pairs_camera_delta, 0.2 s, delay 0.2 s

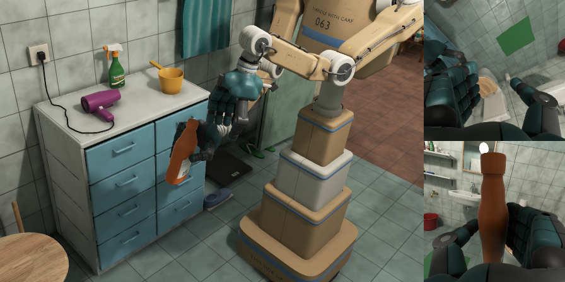R -97 33 1486, -59 38 -71, -78 -52 36, 54, tips 0 -45 180, 43 34 183, 14 34 183, -14 34 183, -43 34 183. L 50 -47 1271, -26 87 42, 26 48 -83, 73, tips 0 51 181, 43 -48 184, 14 -48 184, -14 -48 184, -43 -48 184. Camera 1792, 6 -83 -55

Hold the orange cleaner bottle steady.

R: position x=+35 y=+34 z=-67 rotation rx=+3.8 ry=-11.8 rz=-6.7 grip=-15 thumb thumb_x=+0 thumb_y=+19 thumb_z=-4 index index_x=+0 index_y=-9 index_z=-2 middle middle_x=+0 middle_y=-9 middle_z=-2 ring ring_x=+0 ring_y=-9 ring_z=-2 little little_x=+0 little_y=-9 little_z=-2 | L: position x=-28 y=-32 z=+7 rotation rx=-8.5 ry=+32.9 rz=+20.0 grip=+1 thumb thumb_x=+0 thumb_y=+1 thumb_z=+0 index index_x=+0 index_y=+0 index_z=+0 middle middle_x=+0 middle_y=+0 middle_z=+0 ring ring_x=+0 ring_y=+0 ring_z=+0 little little_x=+0 little_y=+0 little_z=+0
